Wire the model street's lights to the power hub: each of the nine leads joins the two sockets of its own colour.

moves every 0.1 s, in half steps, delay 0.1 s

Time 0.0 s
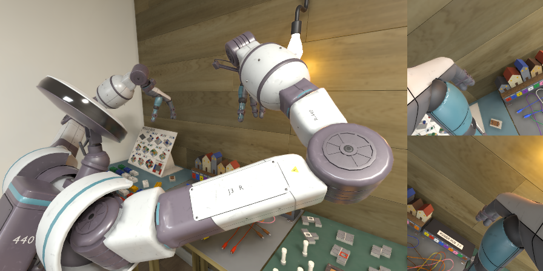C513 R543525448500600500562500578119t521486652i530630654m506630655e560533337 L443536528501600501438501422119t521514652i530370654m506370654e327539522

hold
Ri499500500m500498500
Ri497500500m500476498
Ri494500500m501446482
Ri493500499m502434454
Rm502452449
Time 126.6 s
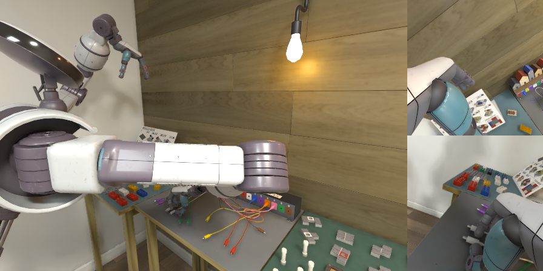C513 R461642468468595493429481567003t525541633i527575635m508555593e531545363 L408480527501600501432501427119t521514652i530370654m506370654e313502545

Ri500495500
Rt499503500i500495500
Rt500503500i500501500
Rt500500501
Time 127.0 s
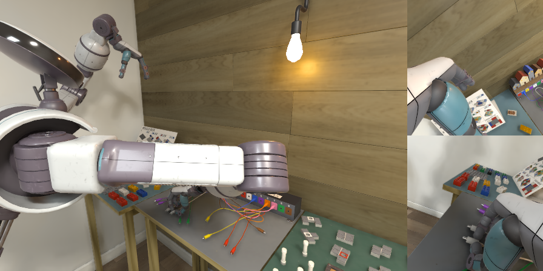C513 R461642468468595493429481567000t525543633i527569635m509555593e531545363 L408480527501600501432501427119t521514652i530370654m506370654e313502545

Rt500501500i501497499m500500499
Rt500502499i501495498m500500497
Rm500499496
Rt500503499m500500496
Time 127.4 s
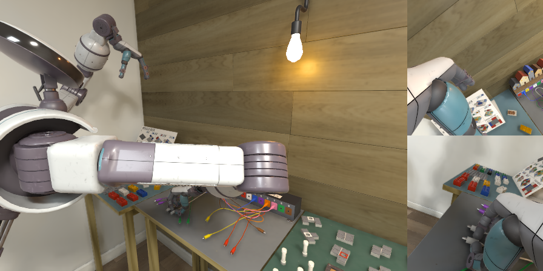C513 R461642468468594493429481567000t525543632i528569635m509555592e531545363 L408480527501600501432501427119t521514652i530370654m506370654e313502545

Rt500504499i501495498m500500496
Rm500500496
Rt500505499i501494498m500500496
R497500500t500506498i501494497
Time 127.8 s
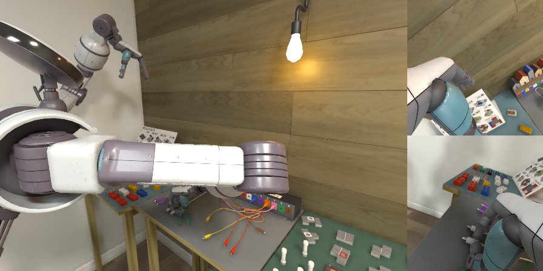C513 R460642468468594493429481567000t525543632i528569635m509555586e531545363 L408480527501600501432501427119t521514652i530370654m506370654e313502545

R497494500t500507498i501493497
R500482500i501492496
R504466502500496503500t501508497
R517448503501474501500i501491495m500500498
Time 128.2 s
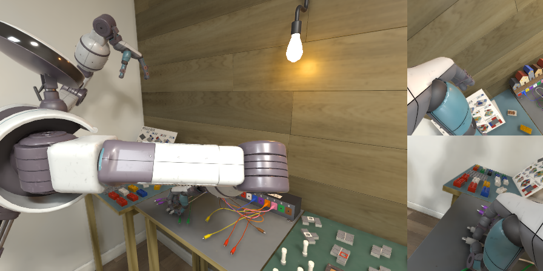C513 R460640468468594493429480567000t525543633i528568636m509555584e531544362 L408480527501600501432501427119t521514652i530370654m506370654e313502545

R530440505501448501500t500507497i501493496m500501497
R548446510500426503500t501508497i502492496
R562460514499414501500t501509496i502491495m500501497e489492611
R572476513499410501500t501511495i502489494e481492630
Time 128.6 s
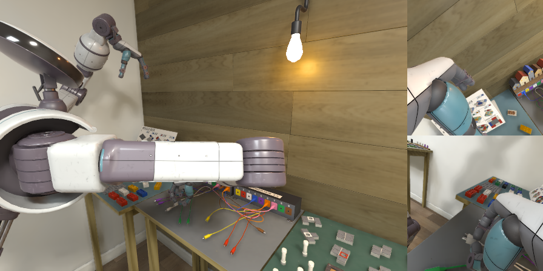C513 R466630468470594485412479542000t525543633i527568636m509555581e531543370 L408480526501600501432501427119t521514652i530370654m506370654e313502545

R575486513499410501500t501512494i502488493e475494629
R576498508496410501500e468500628
R577502510496410498500t501513494e464498620
R577504510496410498500i502487492m500500501e460494613
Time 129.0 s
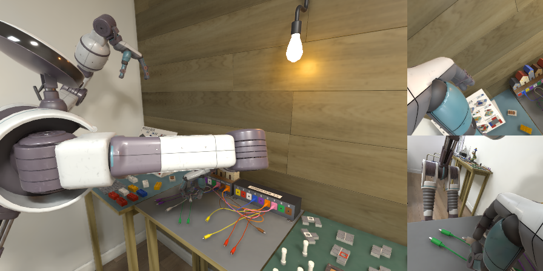C513 R484627470485594469406477475000t525544633i528568636m509556579e525542399 L408480527501600501432501427119t521514652i530370654m506370654e313501545

R578508507496408498500e461488599
R578506507496408498500t502514493i502486491e458460593
R576508506497408497500e457434586
R578506504497410497500e464436567
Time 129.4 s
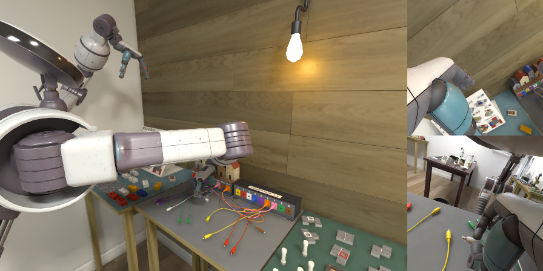C513 R500628471505594465439475425000t525544633i528568636m509556580e518536417 L408480527501600501432501427119t521514652i530370654m506370654e313501545

R579506503497410497500m500500499e476454539
R581508502497410497500e488464517
R582508500497408497500
R582510500499408496500
